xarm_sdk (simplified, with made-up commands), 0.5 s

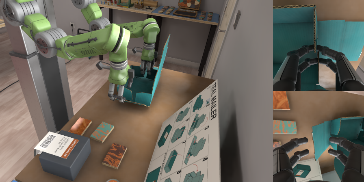R 472 -202 132, -1 26 -96, -3 96 26, 52, tips 18 -33 133, 18 35 134, -18 34 134, -18 -35 134. L 481 143 43, 4 -1 -100, 0 100 -1, 0, tips 19 -1 141, 18 -14 144, -18 -7 134, -18 7 135. Base. Camera 708 -793 593, -23 78 -58, 94 33 6
right.set_servo_cartesian([472.0, -202.1, 132.1, 164.7, 0.2, -178.2])
right.set_gripper_position(350)
right.move_thumb(18.5, -33.1, 133.4)
right.move_index(18.4, 34.8, 134.2)
right.move_middle(-18.4, 34.1, 134.1)
right.move_ring(-18.4, -34.6, 133.8)
left.set_servo_cartesian([481.5, 142.6, 43.4, -179.6, 2.2, -179.7])
left.set_gripper_position(0)
left.move_thumb(18.6, -0.5, 141.4)
left.move_index(18.4, -13.7, 143.9)
left.move_middle(-18.4, -6.5, 134.4)
left.move_ring(-18.4, 7.1, 134.6)
base.move(0.0, 0.0, 0.0)

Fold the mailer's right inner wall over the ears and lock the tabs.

right.set_servo_cartesian([481.4, -276.4, 79.1, 162.3, -0.1, -178.6])
right.set_gripper_position(356)
right.move_thumb(18.5, -34.3, 133.9)
right.move_index(18.4, 35.0, 134.4)
right.move_middle(-18.4, 34.4, 134.2)
right.move_ring(-18.4, -34.6, 133.9)
left.set_servo_cartesian([479.8, 141.9, 38.4, -179.7, 1.8, -179.8])
left.move_thumb(18.7, -14.1, 132.4)
left.move_index(18.4, 2.1, 137.9)
left.move_middle(-18.4, 3.7, 129.6)
left.move_ring(-18.4, -3.5, 129.5)
